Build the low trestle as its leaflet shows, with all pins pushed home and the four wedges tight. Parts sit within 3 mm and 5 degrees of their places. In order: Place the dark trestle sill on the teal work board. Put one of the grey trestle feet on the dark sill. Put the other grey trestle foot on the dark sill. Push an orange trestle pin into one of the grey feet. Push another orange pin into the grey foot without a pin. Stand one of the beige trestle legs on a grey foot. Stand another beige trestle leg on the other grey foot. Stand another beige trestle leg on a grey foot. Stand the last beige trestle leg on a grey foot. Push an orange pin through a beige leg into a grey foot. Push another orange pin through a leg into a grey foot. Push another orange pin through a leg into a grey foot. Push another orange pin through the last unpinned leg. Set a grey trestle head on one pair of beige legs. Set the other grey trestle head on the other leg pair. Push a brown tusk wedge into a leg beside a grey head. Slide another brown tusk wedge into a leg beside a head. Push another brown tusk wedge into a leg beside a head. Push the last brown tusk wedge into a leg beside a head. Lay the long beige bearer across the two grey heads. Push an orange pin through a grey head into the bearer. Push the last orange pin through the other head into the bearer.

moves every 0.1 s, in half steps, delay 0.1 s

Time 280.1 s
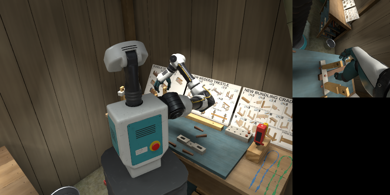C527 R532653574496598517403500478053t515513624i524580625m506581625r490540566l478539559e583645507

R492498502500500500500 B464501444
B472500456
B481500470
B491500486
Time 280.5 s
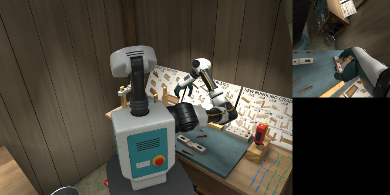C527 R558652551499598518400500493053t515513624i524580625m506581625r490540566l478539559e597646482

hold
hold
hold
R500496494
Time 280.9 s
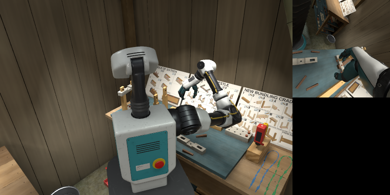C527 R559653551499598517400500494053t515513624i524580625m506581625r490540566l478539559e597646481

hold
hold
hold
hold
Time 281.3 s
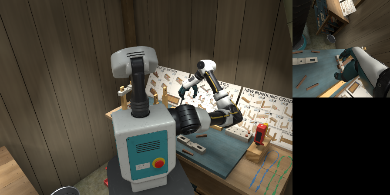C527 R560653550499598517400500494053t515513624i524580625m506581625r490540566l478539559e598645481

hold
hold
R501500477500484500500
R504506451500468500500
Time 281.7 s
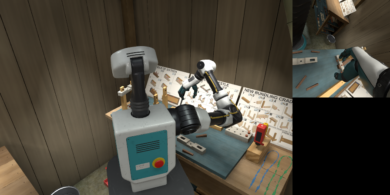C527 R560653550499598517400500493053t515513624i524580625m506581625r490540566l478539559e598645480

R506536425500450500500
R505570413500442500500
R503608420500444500500
R501630435500454500500
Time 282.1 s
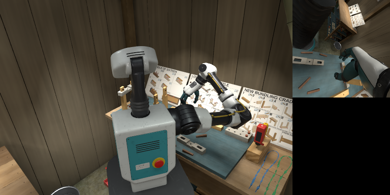C527 R561663536494598516408501461053t515513624i524580625m506581625r490540566l478539559e608639468

R499644450498464501500
R499648456498468501500
R499638463500472500500
R498624467500476500500
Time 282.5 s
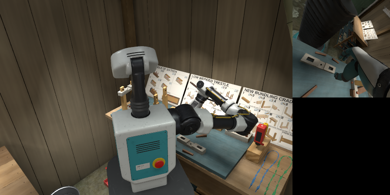C527 R561691526489598514421500439053t515513624i524580625m506581625r490540566l478539559e606650462

R499598477499486498500
R498572486499494498500
R498536494
R498512499
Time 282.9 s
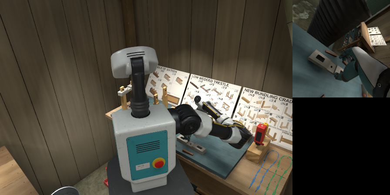C527 R561710522488598513426500432053t515513624i524580625m506581625r490540566l478539559e601661459

hold
hold
hold
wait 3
R498522501
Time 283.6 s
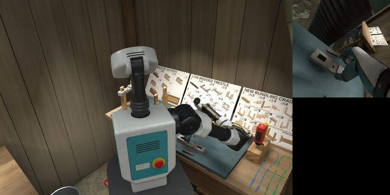C527 R561711522488599513426500432053t515513624i524580625m506581625r490540566l478539559e600662459

R498548501
R498556499
R498544499
R498530499
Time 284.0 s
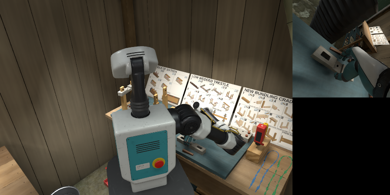C527 R561720522488598513426500432053t515513624i524580625m506581625r490540566l478539559e595669458

R498518501
R498508501
hold
hold
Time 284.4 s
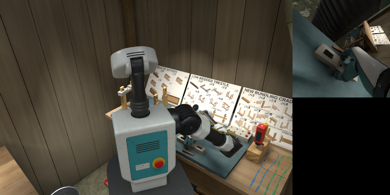C527 R561723523488598513426500432053t515513624i524580625m506581625r490540566l478539559e593671458

hold
Rt500505500i500495500m500495500
hold
Rt500505500i500495500m500495500
Rt500504500i500495500m500495500
Rt500504500i500495500m500495500
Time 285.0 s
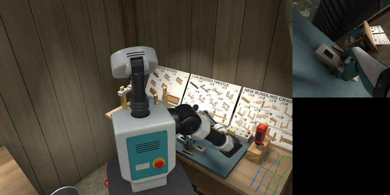C527 R561723523488598513426500432042t515518624i524575625m506575625r490540566l478539559e593671458

Rt500504500i500495500m500495500
Rt500501500i499500500m501500500
Rt501515497i499494499m500494498r500500499l501500499
Rt502529492i498487497m500488496r500500497l501500497
Rt503537486i498482495m499483493
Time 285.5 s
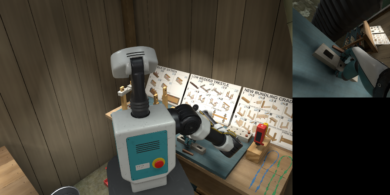C527 R561723523488599513426500432036t515521624i524572625m506572625r490540565l479539559e593671458

Ri498482495m499483493r500500497l501500497
Rt504536486i498479494m499480492r500500497
Rm500480493r500500497l501501498
Rr500500497l500500498
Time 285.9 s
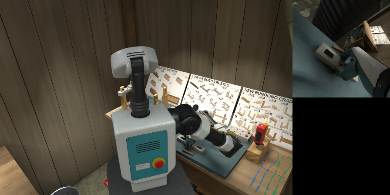C527 R561723523488599513426500432034t515523624i523571625m506571625r490540561l479539555e593671458

hold
R498496499i498480494r500501497l500500498
R499488498500498500500
R498474499
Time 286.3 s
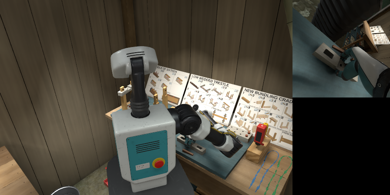C527 R561723523488599513426500432034t516522624i524571625m507571625r491540558l479539552e593670458

R496444499500502500500r499501499l500501499
R487414498500508500500
R461394495502526499500
R432390496500546500500r500502499l500501499
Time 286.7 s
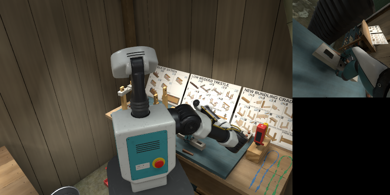C527 R558709523490598514422501438034t516522624i524571625m507571625r490541557l479540551e602660458

R420392512499558502500
R421394537499562502500
R429396570501562502500
R436402591501560502500
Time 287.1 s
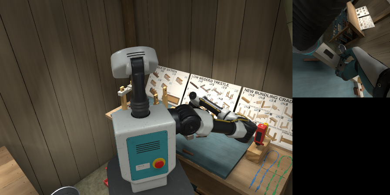C527 R544688529496599517404501473034t516522624i524571625m507571625r490543556l478541551e605653462

R443408609501558502500
R446414619500554500500
R449418627502550499500
R451424626502546499500
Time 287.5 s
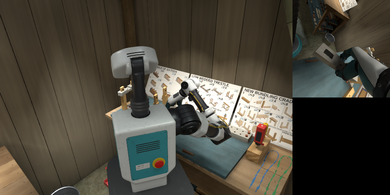C527 R534672551501599517400499510034t516522624i524571625m507571625r490543556l478541551e577669482

R454430629501544498500
R454434629499540498500
R456438630499536498500
R458444628501532498500
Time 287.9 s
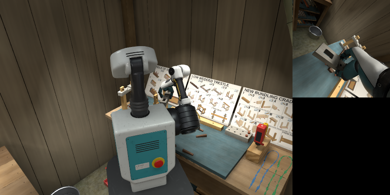C527 R525659577505599515407499536034t516522624i524571625m507571625r490543556l478541551e547660502

R462456620503528497500
R466468609503526497500
R476492580503518497500
R486516544503510497500
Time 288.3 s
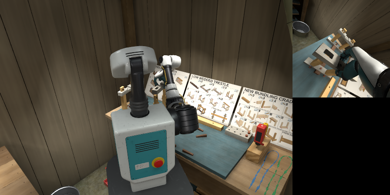C527 R519653599508599513414500552034t516522624i524571625m507571625r490543556l478541551e533641512

R495528516504504499500
R499524504
R499514498
hold
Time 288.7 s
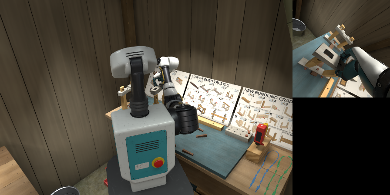C527 R518658601509599514415500553034t516522624i524571625m507571625r490543556l478541551e532642512

R497498497
hold
hold
hold
hold
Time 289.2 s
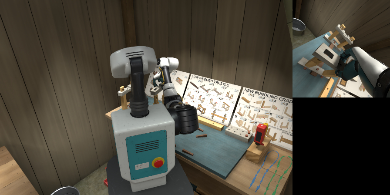C527 R518658601509599515415500553034t516522624i524571625m507571625r490543556l478541551e532642512

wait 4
R500496494
R498500494
R499506496
R497510497
R499510496
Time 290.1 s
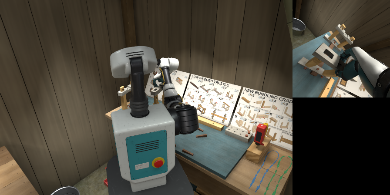C527 R518659601509599515415500553034t516522624i524571625m507571625r490543556l478541551e532643511

R499508496
R499508496
R497508497
R497506497
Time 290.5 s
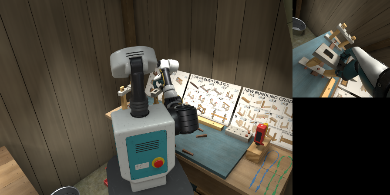C527 R518662601509599515415500553034t516522624i524571625m507571625r490543556l478541551e532645511

R499502496
R499498496
hold
hold
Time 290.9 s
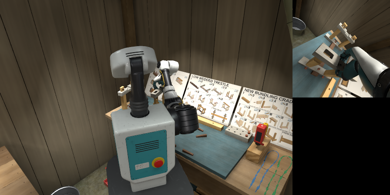C527 R518663601509599515415500553034t516522624i524571625m507571625r490543556l478541551e532645511

hold
Rm498480492
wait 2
R499508496
R499522496
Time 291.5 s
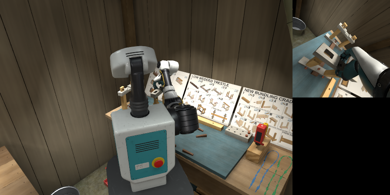C527 R518664601509599515415500553034t516522624i524571625m506571625r490543556l478541551e532645511

R499532496
R499532498
R499530496
R499532496
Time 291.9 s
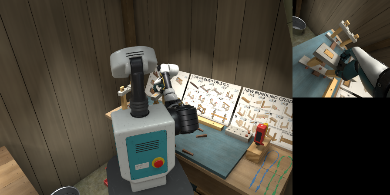C527 R518671601509599514415500553034t516522624i524571625m506571625r490543556l478541551e533649509

R497530497
R497528497
R499516496
hold
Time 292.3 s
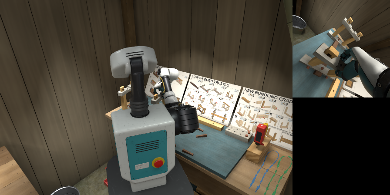C527 R518677601509599515415500553034t516522624i524571625m506571625r490543556l478541551e533651508

R499496496499500498500
hold
hold
hold
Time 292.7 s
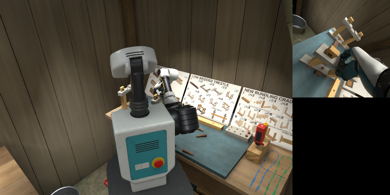C527 R518677601510599514415500553034t516522624i524571625m506571625r490543556l478541551e533651508

hold
Rt501519495i500490498m499490497
Rt499500500i500499500m500499500
Rt500498500i500502500m500502500
Rt500497500i500504500m500504500
Rt500491500i500510500m500510500r500499502l500499501
Rt500492500i500510500m500510500r500497503l500498505
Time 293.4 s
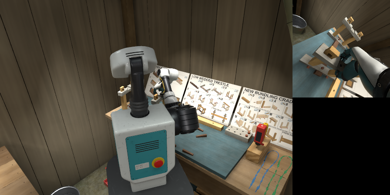C527 R518677601510599514415501553041t515518624i524575625m506575625r490543556l478541551e533651508

Rt500496500i500504500m501504500r500498506
Rr500499504
Rt500501500l501500502
Rr500500502l501500502
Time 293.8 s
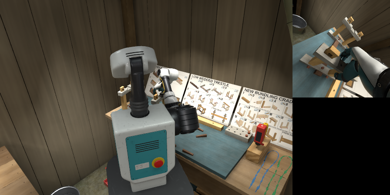C527 R518677601510599514415501553053t515513624i524581626m507581625r490540562l478539556e533651508

hold
Rr500500502l500500502
Rr500500502l500500502
Rr500500502
R499488496r500500502
R499476496
R499454498
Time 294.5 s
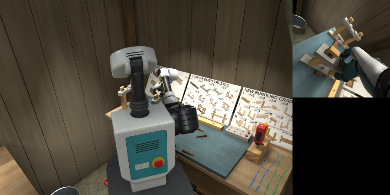C527 R518676601510599514415501553053t515513624i524581626m507581625r490540566l478539559e533651508

R499434498
R499426496
R497430497
R497454497
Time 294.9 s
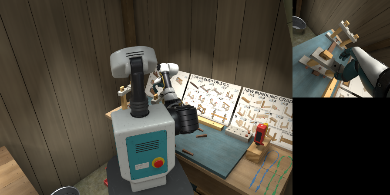C527 R519664601510598514415500553053t515513624i524581626m507581625r490540566l478539559e532645511

hold
hold
hold
hold
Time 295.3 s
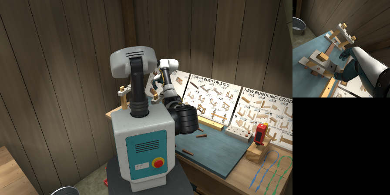C527 R518661601510599514415501553053t515513624i524581626m507581625r490540566l478539559e532643511

hold
Rt500498501i499503501m499495498
Rt500490501i497512501m498482489
Rt500481500i495519500m499469471
Rt500479498i494519497m501471458
Ri494512497m502486466
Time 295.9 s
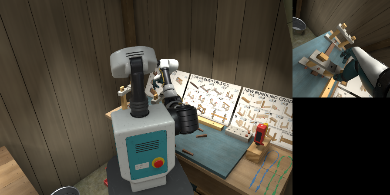C527 R518661601510599514415501553062t515498625i520598626m505553603r490540566l478539559e532643511

Rt500493498m501495481
Rm500499492
hold
hold
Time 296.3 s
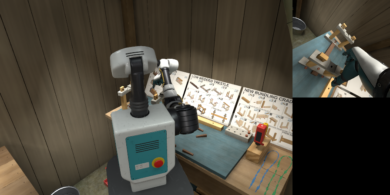C527 R518661601510599514415501553072t515488623i515605624m506544575r490540566l478539559e532643511

hold
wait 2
R518496482500508500500t500514502i500492502
R538496466501516498500t500517501i500488501
R564496443503526495500t500515501i500488501
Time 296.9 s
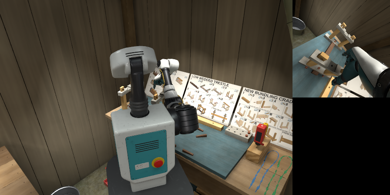C527 R522661598511598514418501557056t515499625i515596627m506544574r490540566l478539559e534648510

R583496429505534494500t500511500i500493499
R598496418505542494500t500513500i500491499
R607496411502544493500t500512500i500490500
R612496407501546491500t500510500i500489500
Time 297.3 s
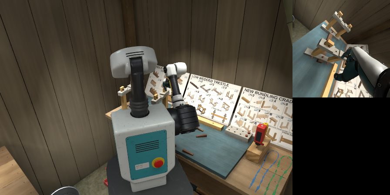C527 R540660584518597514436501576034t515515625i515583625m506544574r490540566l478539559e548663500

R614498407501548491500t500509500i500488500
R612504407504548493500t500508500i500488500
R612510407504548493500t500504499i500493499r500500499
R598528418502542493500t500499500i500498500r499500500
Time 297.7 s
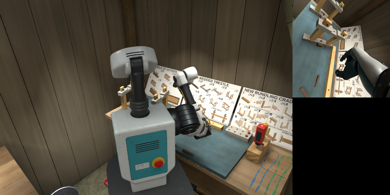C527 R563662566527596509463501593017t515524624i515570625m506544574r490540566l478539559e574669484

R581550431502534493500t500505499i500493499r499500500
R565572445501528496500t501519495i502481495m500500497r500500498l501500498
R551596453501522498500t500502500i500498500m500500501r501500500l501500500
R544618459501520498500i499507501m500500501l500500501
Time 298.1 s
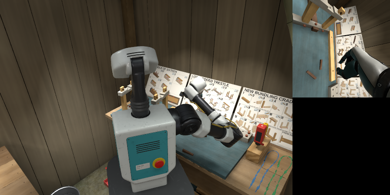C527 R578675554532595504484501599001t516535622i516558623m506544573r490540565l479539558e601659462

R539632465501518498500
R537632470501516498500t500496501
R532626474501514498500
R525612478501510498500
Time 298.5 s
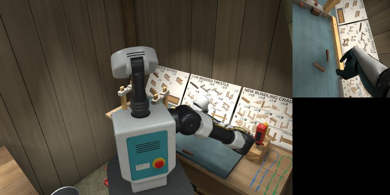C527 R586701547533594502495500600015t515526624i515568625m506544574r490540566l478539560e602664448

R514588485501506498500
R504560493499504498500
R498530499
hold
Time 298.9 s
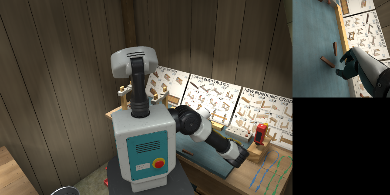C527 R588715545534594500498500600015t515526624i515568625m506544574r490540566l478539560e594674444

R498498501
hold
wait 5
R499498502
R497498503
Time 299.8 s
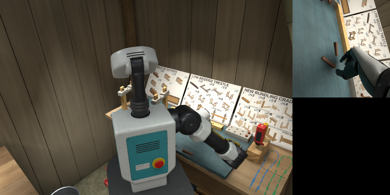C527 R588715546534594500498500600015t515526624i515568625m506544574r490540566l478539560e594674444

hold
hold
hold
R498518501
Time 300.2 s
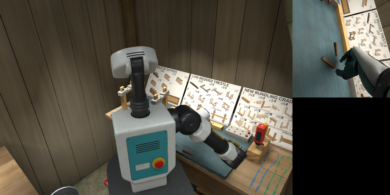C527 R588715546534594500498500600015t515526624i515568625m506544574r490540566l478539560e593675444

R498538501
R498546501
R498534501
R498518499502500499500
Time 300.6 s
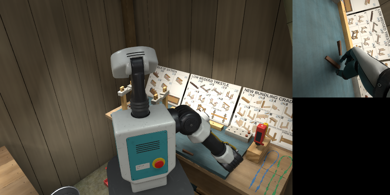C527 R588723546534594500498501600015t515526624i515568625m506544574r490540566l478539560e588679443

hold
hold
hold
Rt500507500i500497501
hold
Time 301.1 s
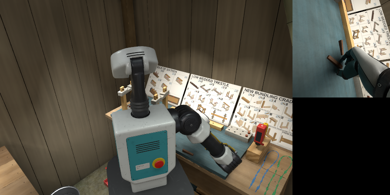C527 R588724546534594501498500600015t515526625i515568625m506544574r490540566l478539560e588680443

Rt500506500i500496500
Rt500505500i501493500
Rt500505500
Rt500505500i501494500
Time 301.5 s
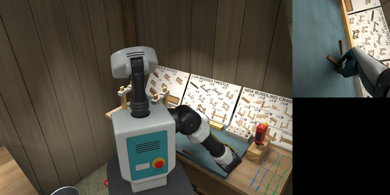C527 R588724546534594501498500600004t515534625i516562626m506544574r490540566l478539560e588680443

Rt500505500i501493500
R498498501t500504498i500495498
Rt501509496i501490496m500500498r500500498l501500498
Rt501515494i502486494m500500497r500500497
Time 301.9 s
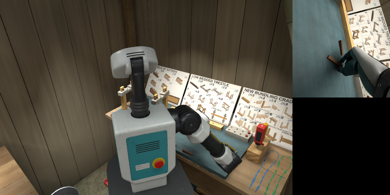C527 R588724546534594501498500600001t515536625i516559626m506544574r490540566l478539559e588680443

Rm500500497l501500497
Rm500500497r500500497
Rt502514495m500500497r500500497l500500498
Rm500500497l500500498
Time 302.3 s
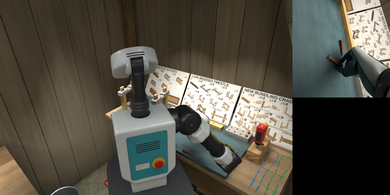C527 R588724546534594501498500600000t515536624i516558625m506544570r491540562l479539556e588680443

Rm500500497r499500497l500500498
hold
R498492501i502486495m500500497r500501497l500501498
R498484501
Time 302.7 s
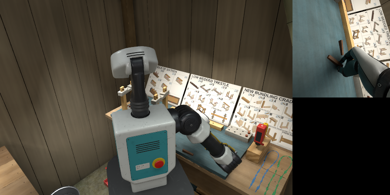C527 R588724546534594501498500600000t515537624i516558625m506544566r490540558l479540553e588680443

R496460501m500500497l500501498
R490428503500502500500
R469406516500508500500m500501498r499501499l500501499
R435398534501518498500
